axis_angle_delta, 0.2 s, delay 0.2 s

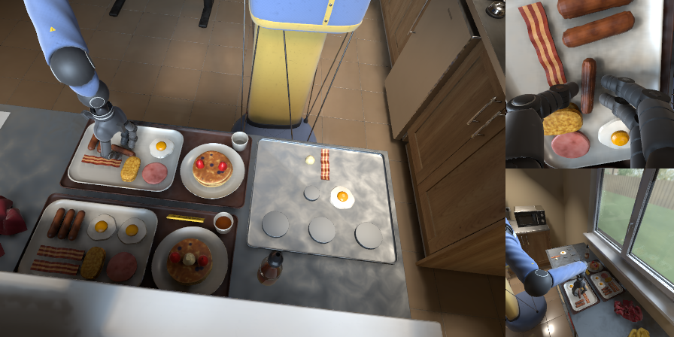R 526 -601 34, -2 0 -100, -93 37 2, 32, tips 0 -28 177, 15 26 178, -15 26 178. Base. Camera 1116 -227 938, -51 6 -86, -1 100 7

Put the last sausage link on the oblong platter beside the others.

position: 0.0 0.1 -0.2; gripper: 3.2; thumb: 0.0 0.0 0.0; index: 0.0 0.0 0.0; middle: 0.0 0.0 0.0
base: 0.0 0.0 0.0
